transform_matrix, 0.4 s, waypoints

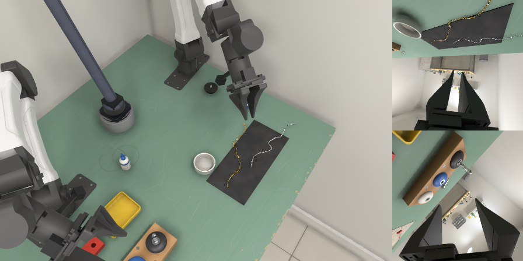R 277 -320 124, 87 13 -48, 20 80 57, 75. L 361 134 123, 65 -46 -61, 60 80 4, 17. Camera 522 -388 795, -31 49 -81, 85 53 0
right matrix: -0.459 0.200 0.866 0.277 0.591 0.796 0.129 -0.320 -0.663 0.571 -0.484 0.124; gripper: 0.075
left matrix: -0.467 0.601 0.648 0.361 0.393 0.798 -0.456 0.134 -0.792 0.042 -0.609 0.123; gripper: 0.017

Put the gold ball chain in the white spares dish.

left matrix: -0.302 0.887 0.349 0.392 0.652 0.460 -0.603 0.006 -0.696 0.046 -0.717 0.054
